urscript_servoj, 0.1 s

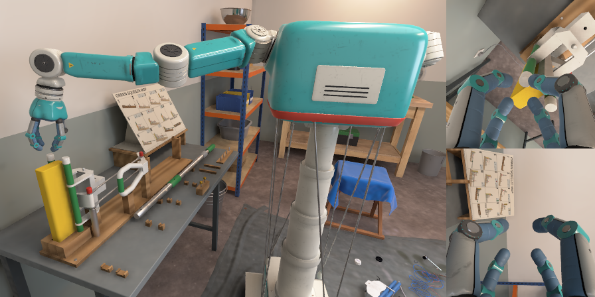R joints 73 34 -93 120 118 21 -3, 309 124 434, 3 100 -2, 71 0 70, 42, tips 0 -28 123, 28 0 123, 0 28 123, -28 0 123. L joints -59 51 84 35 58 -81 61, -324 813 318, -11 18 -98, 97 -22 -14, 29, tips 0 21 123, 21 0 123, 0 -22 123, -21 0 123. Torso joints 623. Base. Camera -920 295 584, 93 7 -37, 9 -99 4
servoj([1.2797, 0.5880, -1.6160, 2.0884, 2.0599, 0.3580, -0.0448]) # right
rq_move(170) # right
set_thumb([0.000, -0.028, 0.123]) # right
set_index([0.028, 0.000, 0.123]) # right
set_middle([0.000, 0.028, 0.123]) # right
set_ring([-0.028, 0.000, 0.123]) # right
servoj([-1.0302, 0.8826, 1.4660, 0.6192, 1.0102, -1.4160, 1.0589]) # left
rq_move(196) # left
set_thumb([0.000, 0.021, 0.123]) # left
set_index([0.021, 0.000, 0.123]) # left
set_middle([0.000, -0.022, 0.123]) # left
set_ring([-0.021, 0.000, 0.123]) # left
set_torso([0.623])
set_base([0.000, 0.000, 0.0000])

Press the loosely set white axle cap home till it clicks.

set_thumb([0.000, -0.027, 0.123]) # right
set_index([0.027, 0.000, 0.123]) # right
set_middle([0.000, 0.027, 0.123]) # right
servoj([-1.0302, 0.8861, 1.4670, 0.6107, 1.0108, -1.4139, 1.0571]) # left
rq_move(195) # left
